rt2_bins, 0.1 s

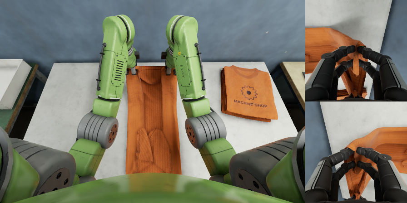R 535 -87 245, 24 0 -97, -97 0 -24, 1, tips 19 -9 145, 18 7 144, -18 8 145, -18 -8 145. L 537 100 245, 24 0 -97, 97 1 24, 0, tips 18 8 145, 18 -8 145, -18 -8 145, -18 8 145. Base. Head 0 63. Camera 99 0 771, 45 0 -89, 0 -100 0

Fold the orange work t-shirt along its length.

0 129 128 128 128 128 128 255 128 128 128 128 128 128 128 128 128 128 128 128 129 128 128 128 128 128 255 128 128 128 128 128 128 128 128 128 128 128 128 116 128 128 128 128
